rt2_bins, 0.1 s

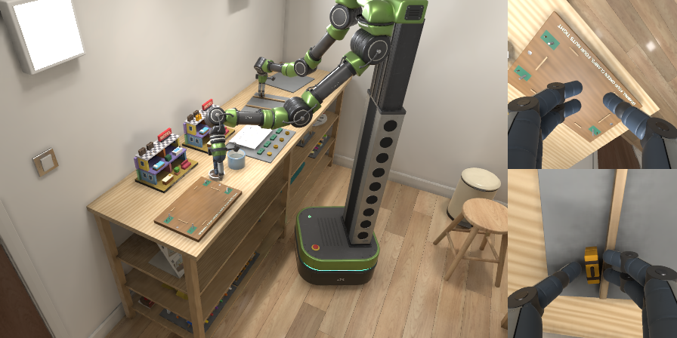R 454 -671 877, 0 0 -100, 20 98 0, 24, tips 0 -21 145, 12 20 147, -12 19 146. L 675 440 1043, 0 0 -100, -19 98 0, 23, tips 0 21 146, 12 -20 147, -12 -20 146. Base. Camera 572 1701 2000, -2 -80 -59, -100 2 1

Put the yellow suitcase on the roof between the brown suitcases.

0 128 128 128 128 128 128 211 128 130 128 128 126 128 128 127 128 128 128 128 128 128 128 208 128 128 128 128 128 128 128 128 128 128 128 128
